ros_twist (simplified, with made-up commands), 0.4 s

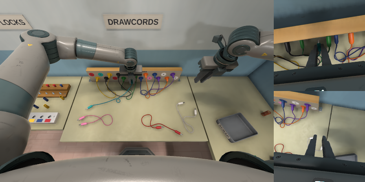R 502 -333 207, 20 0 -98, 0 -100 0, 20. L 615 33 54, 21 0 -98, 0 -100 0, 12. Base. Head 0 56. Camera 127 -2 664, 56 0 -83, 0 -100 0

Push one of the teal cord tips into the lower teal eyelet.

right_twist: {linear: {x: -0.001, y: -0.001, z: 0.001}, angular: {x: 0.00, y: 0.00, z: 0.00}}
right_gripper: {position: 0.020}
left_twist: {linear: {x: 0.049, y: -0.002, z: 0.001}, angular: {x: 0.00, y: 0.01, z: 0.00}}
left_gripper: {position: 0.000}
cmd_vel: {linear: {x: 0.000, y: 0.000}, angular: {z: 0.000}}
head: {pan: 0.00, tilt: 0.00}
